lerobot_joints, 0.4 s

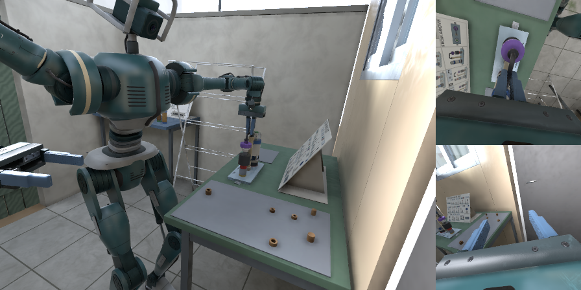R joints -8 128 -64 130 71 76 3, 319 -362 265, 82 57 -4, 57 -82 0, 80. L joints 101 88 -96 126 92 -93 -42, 330 369 210, 2 0 -100, -98 -18 -2, 7. Torso joints 403. Base. Camera 766 -505 458, -54 78 -31, 81 59 7
{"right_j1.pos": -8.2, "right_j2.pos": 127.9, "right_j3.pos": -64.2, "right_j4.pos": 129.7, "right_j5.pos": 71.0, "right_j6.pos": 75.7, "right_j7.pos": 2.9, "right_grip.pos": 72, "left_j1.pos": 101.0, "left_j2.pos": 88.2, "left_j3.pos": -96.4, "left_j4.pos": 126.3, "left_j5.pos": 92.4, "left_j6.pos": -92.9, "left_j7.pos": -41.6, "left_grip.pos": 7, "t1.pos": 403.4, "forward.pos": 0.0, "left.pos": 0.0, "turn_left.pos": 0.0}

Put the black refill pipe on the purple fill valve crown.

{"right_j1.pos": -8.2, "right_j2.pos": 127.9, "right_j3.pos": -64.2, "right_j4.pos": 129.8, "right_j5.pos": 71.0, "right_j6.pos": 75.6, "right_j7.pos": 2.9, "right_grip.pos": 72, "left_j1.pos": 100.5, "left_j2.pos": 88.3, "left_j3.pos": -96.6, "left_j4.pos": 126.4, "left_j5.pos": 91.8, "left_j6.pos": -92.3, "left_j7.pos": -41.6, "left_grip.pos": 0, "t1.pos": 403.3, "forward.pos": 0.0, "left.pos": 0.0, "turn_left.pos": 0.0}
